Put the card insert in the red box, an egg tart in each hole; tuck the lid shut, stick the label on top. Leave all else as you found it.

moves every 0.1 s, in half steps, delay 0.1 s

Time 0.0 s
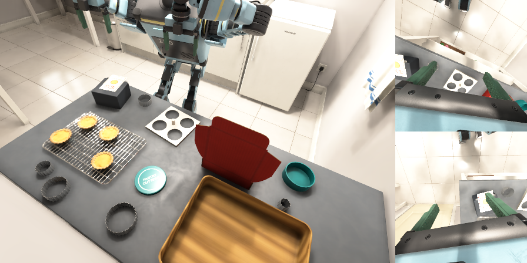C549 R397598476500600501596500472110e348569529 L488604449500600501596500473110e562571458

hold
B501501500
B502503500
B504507500
B506511501
B509514501
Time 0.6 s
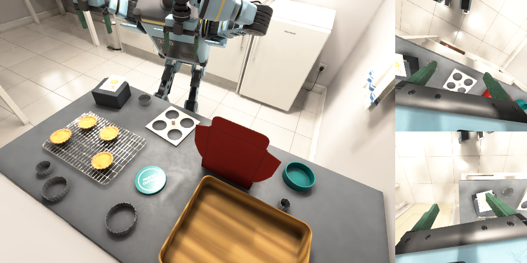C549 R397598475500600501596500472110e350569528 L489603448500600501596500473110e563571457

B511517501
B512520501
B514523502
B516526502
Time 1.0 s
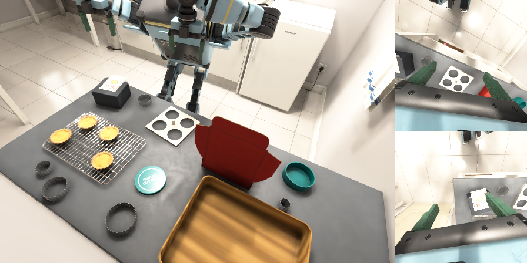C549 R403598468500600501596500473110e355569521 L495604441500600501596500473110e569571451

B517528502
B519531502
B520533502
B521534502
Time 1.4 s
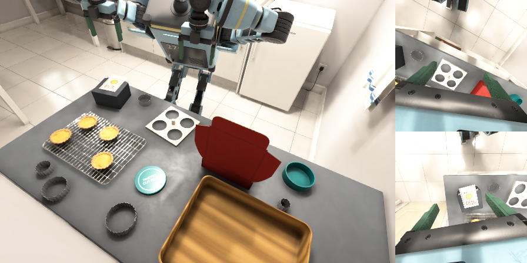C549 R414598457500600501596500473110e365569510 L505604431500600501596500473110e579571441

B522536502
B523537503
B523538503
B524539503
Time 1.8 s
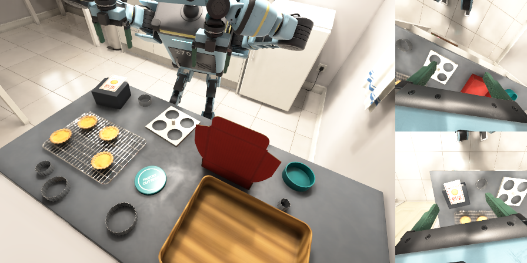C549 R427598443500600501597500474110e378569496 L519604418500600501597500474110e592571429

B524540502
B524540502
B524539503
B524538503
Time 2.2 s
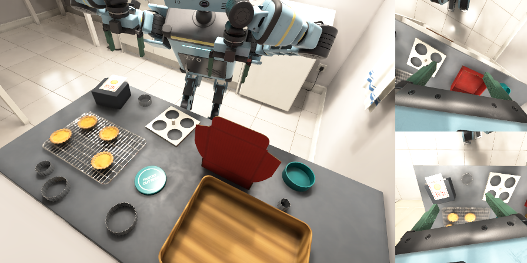C549 R441598428500600501597500475110e392569480 L533604403500600501597500475110e607571415

B523537503
B522536502
B521535502
B520533502
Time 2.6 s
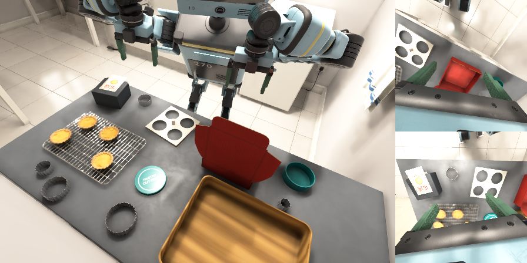C549 R455598414500600501597500475110e405569465 L548604389500600501597500476110e621571402

B519531502
B518529502
B516526502
B514523502
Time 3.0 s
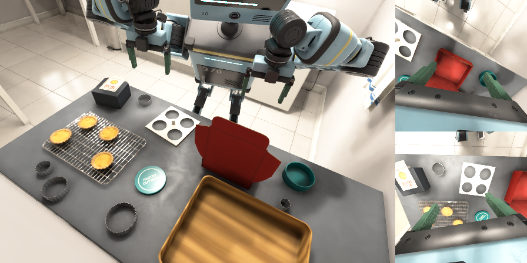C549 R467598402500600501597500476110e417569453 L559604378500600501597500476110e633571391

B513520501
B511517501
B509514501
B506511501
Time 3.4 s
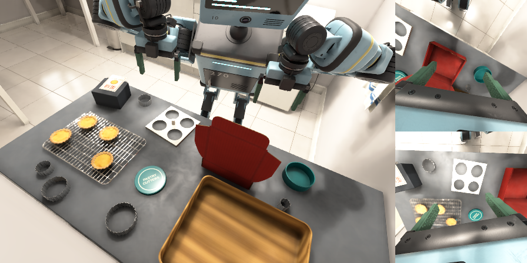C549 R475598394500600501597500476110e424569445 L567604370500600501597500477110e641571383

B504508500
hold
hold
hold
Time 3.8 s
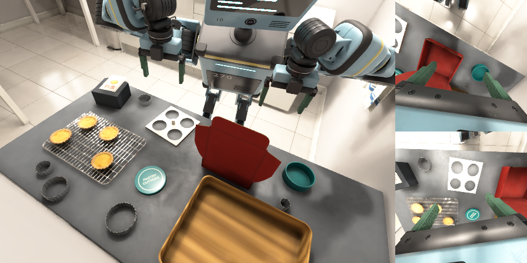C549 R478598391500600501597500476110e427569442 L571604368500600501597500477110e644571381

hold
hold
R504526501500498500460
R507556504500498500460
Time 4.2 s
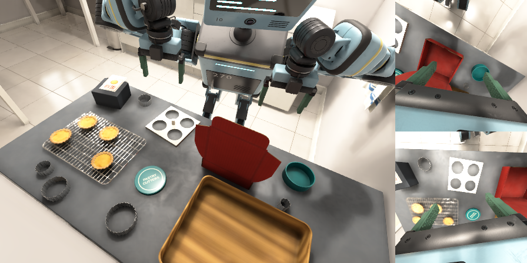C549 R478598391500600501597500476110e427569442 L570604368500600501597500477110e644571381

R510584506500498500460
R512598507500496500460e482534502
R512606507500496500468
R512606507498496500500
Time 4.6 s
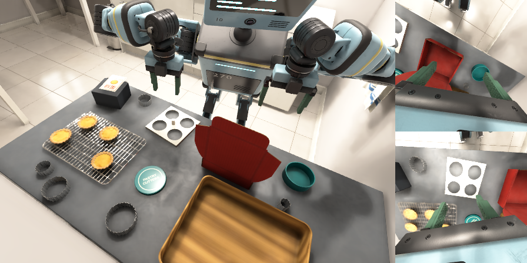C549 R480614392500600501598501479061e424575442 L570604368500600501597500477110e644571381

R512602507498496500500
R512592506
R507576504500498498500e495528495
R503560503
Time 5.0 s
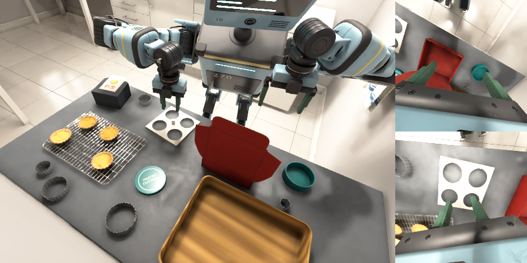C549 R482636394499600500598501481044e421585440 L570604368500600501597500477110e644571381

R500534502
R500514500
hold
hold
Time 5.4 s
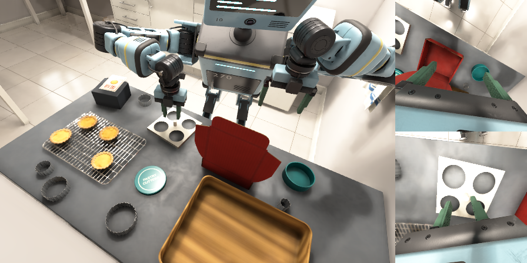C549 R483645395500600500598500482044e421588440 L570604368500600501597500477110e644571381

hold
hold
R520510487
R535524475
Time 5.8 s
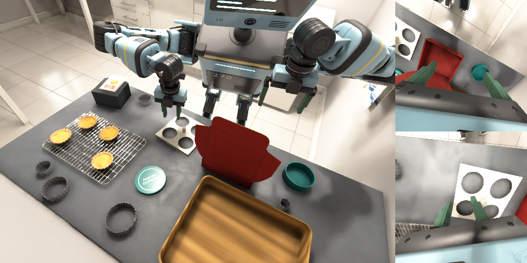C549 R483645395500600500598500482044e421588440 L570604368500600501597500477110e644571381

R527540482
R509546494
R500532500
R500512500
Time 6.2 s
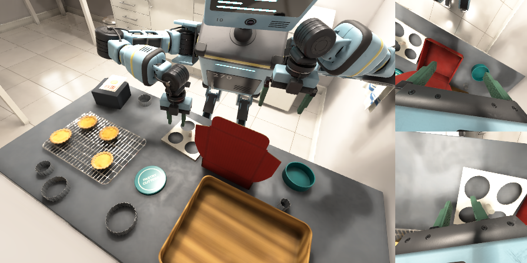C549 R488652392500600500598500482044e424591434 L570604368500600501597500477110e644571381

hold
R500500500500500500496
hold
R500498500500500500496
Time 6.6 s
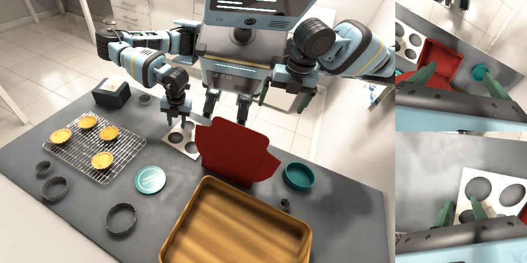C549 R488654392500600500598500482040e424592434 L570604368500600501597500477110e644571381

hold
R500500500500500500496
hold
R500500500500500500496
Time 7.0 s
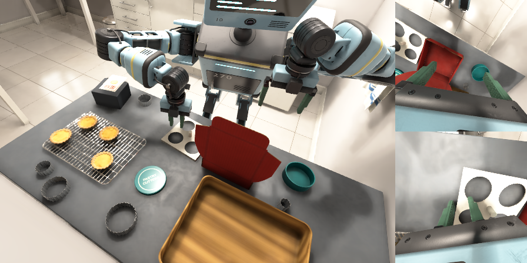C549 R488653392500600500598500482032e424591434 L570604368500600501597500477110e644571381

hold
R500500500500500500496
hold
R500500500500500500496
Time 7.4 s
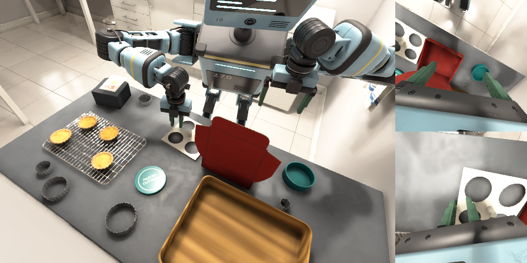C549 R488653392500600500598500482024e424591434 L570604368500600501597500477110e644571381

hold
R500500500500500500496
hold
R500500500500500500496
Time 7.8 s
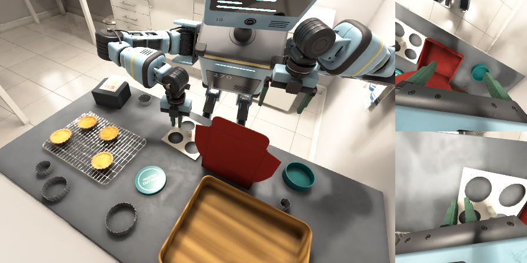C549 R488653392500600500598500482016e424592434 L570604368500600501597500477110e644571381

hold
R500500500500500500497
hold
R500500500500500500497
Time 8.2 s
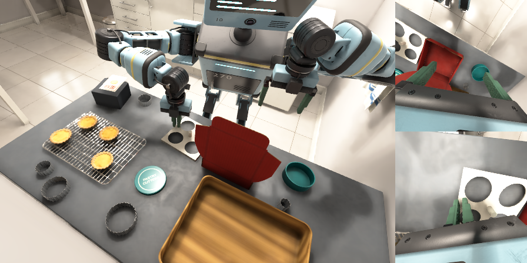C549 R488654392500600500598500482007e424592434 L570604368500600501597500477110e644571381

hold
hold
hold
R503466497500500500540e506474501
R512434489500498500540e515458494
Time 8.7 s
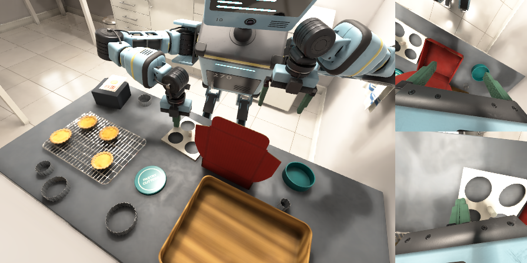C549 R488654392500600500598500482000e424592434 L570604368500600501597500477110e644571381

R541432466500496500539e538464462
R566452441500496500500e559476435
R565492442500496500500e561490435
R546522459
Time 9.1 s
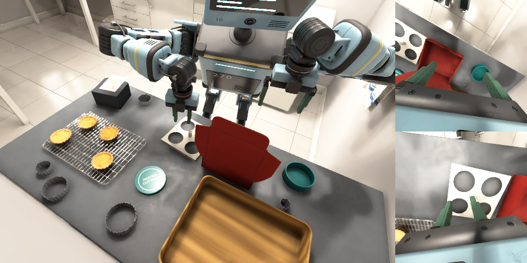C549 R496641384500600500599500484043e432584427 L570604368500600501597500477110e644571381

R522526480500498500500
hold
R500502500
hold
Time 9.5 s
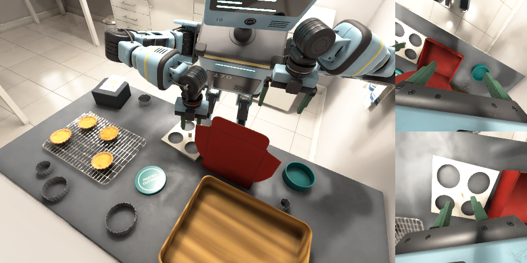C549 R502644379500600500599500486043e437585420 L570604368500600501597500477110e644571381

hold
R500520500
R498538499
R498544499
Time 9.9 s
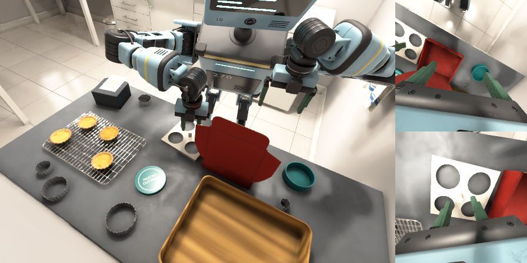C549 R502647379500600500599500486043e437586420 L570604368500600501597500477110e644571381

R500538498
R500524500
hold
hold
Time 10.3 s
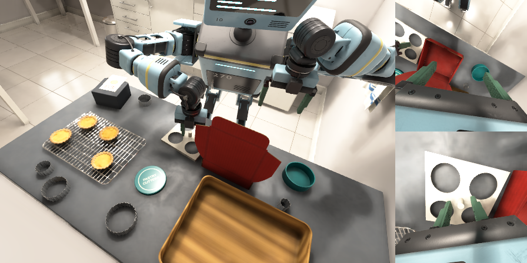C549 R502654379500600500599500486043e437590419 L570604368500600501597500477110e644571381

R500500500500500500496
hold
R500500500500500500496
hold
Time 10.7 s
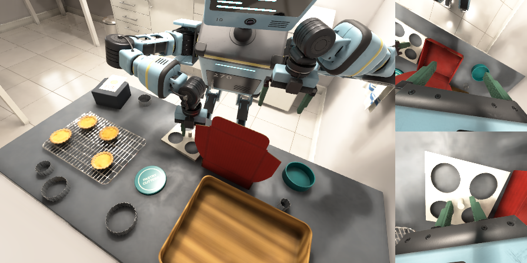C549 R502654379500600500599500486036e437590419 L570604368500600501597500477110e644571381

R500500500500500500496
hold
R500500500500500500496
hold
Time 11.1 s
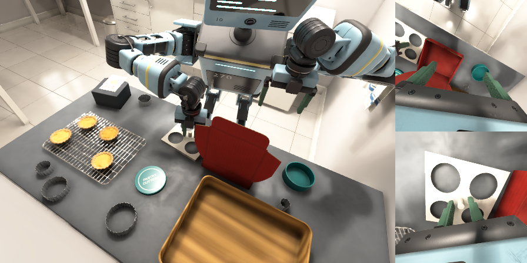C549 R502654379500600500599500486028e437590419 L570604368500600501597500477110e644571381

R500500500500500500496
hold
R500500500500500500496
hold
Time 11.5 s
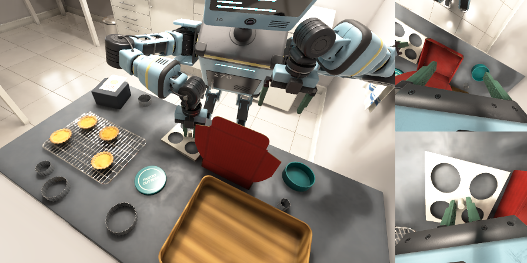C549 R502654379500600500599500486020e437590419 L570604368500600501597500477110e644571381

R500500500500500500496
hold
R500500500500500500496
hold
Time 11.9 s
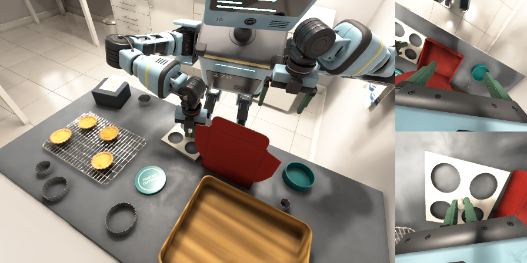C549 R502654379500600500599500486013e437590419 L570604368500600501597500477110e644571381

R500500500500500500496
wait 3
R500466500 L515480486
R502432500e506462507 L532458472
R506410501500498500500e510450508 L546438460
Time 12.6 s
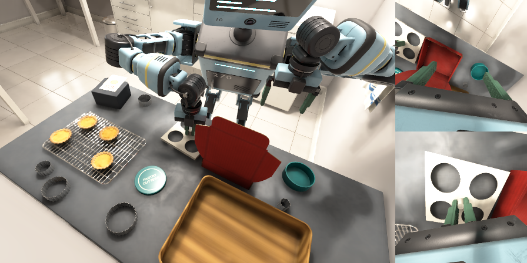C549 R502649379500600500599500486013e437589419 L572601366500600501597500477110e644571381

R519410502500494500500 L555428452
R557436499500484500500 L556426448e506476517
R592470491500480502500 L552432451e504462526
R608492469502494501500 L542444461e501456529
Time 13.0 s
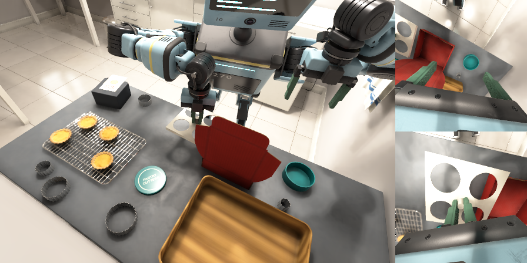C549 R510634379500600500600500493013e442580419 L583586356500600501597500477110e646567384

R607498448502512500500 L529460475e500464525
R602498435500514498500 L513482487e499482515
R594494429498508499500
R580496430498498499500
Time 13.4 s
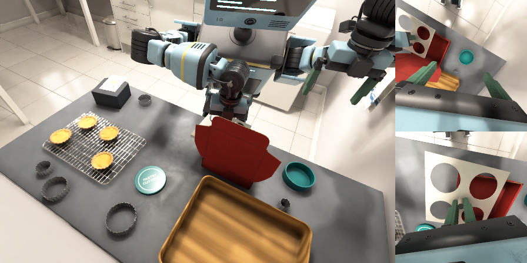C549 R533632367500600501599501489013e464578407 L589579351500600501597500477110e646560389

R562502438498490499500 L500500500
R527516450498490500500e550514486
R499528461e519514494
R491524478
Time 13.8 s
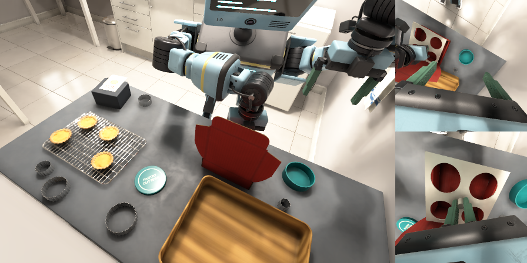C549 R543634356499600500600501494013e481581401 L589579351500600500597500477110e646560389

R496512491
R500504498
hold
hold
hold
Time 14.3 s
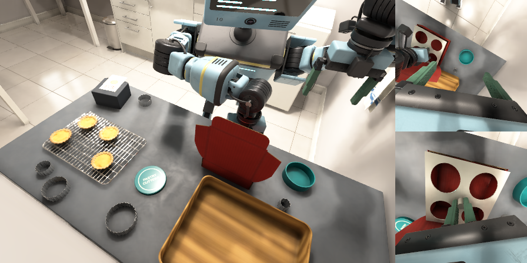C549 R542637354500600500600500494013e482583401 L589579351500600500597500477110e646560389

hold
R501510498500498500490
R501520496
R501528496
R500532498
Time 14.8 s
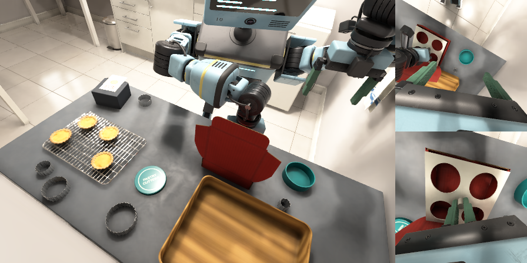C549 R543639353500600500600500495013e482584400 L589579351500600500597500477110e646560389

R500540500
R500544498
R500546498
R500542500500500500526e499518496
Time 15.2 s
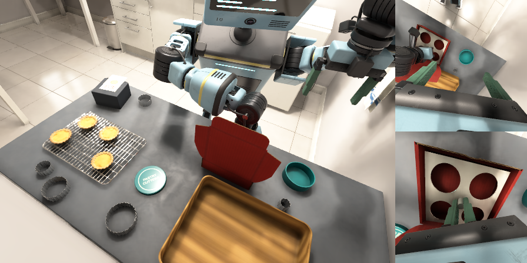C549 R543648353499600500600501495012e482589399 L589579351500600500597500477110e646560389

R500526500e498504500
Re500502500
hold
hold
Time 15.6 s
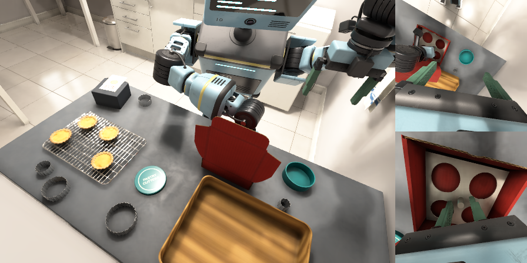C549 R543653353500600500600500495038e482591399 L589578351500600500597500477110e646560389

hold
hold
hold
R500466500
R495434503498500499540
